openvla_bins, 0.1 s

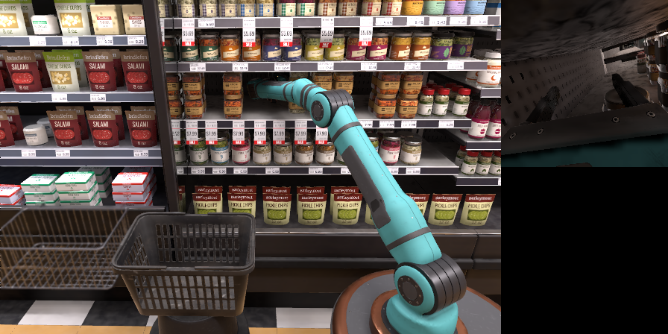R 231 -446 1686, 90 -36 24, 39 43 -82, 91. Camera 1328, -1 -90 -43

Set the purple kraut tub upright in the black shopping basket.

131 131 124 128 136 133 211
